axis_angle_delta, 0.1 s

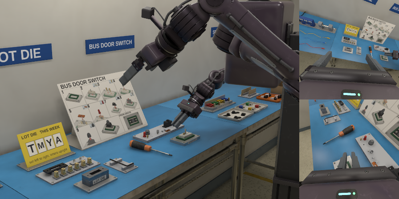R 397 -132 979, 42 63 -65, 83 -55 0, 14. L 255 462 1328, 73 -22 -64, -16 -97 16, 110. Base. Camera -199 1287 1510, 44 -86 -26, -89 -46 0

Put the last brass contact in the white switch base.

right position: 1.5 0.8 0.0; rotation: 0.00 0.01 -1.00 9.0
left position: 0.0 0.0 0.0; rotation: 0.32 -0.94 -0.08 0.1
base: 0.0 0.0 0.0
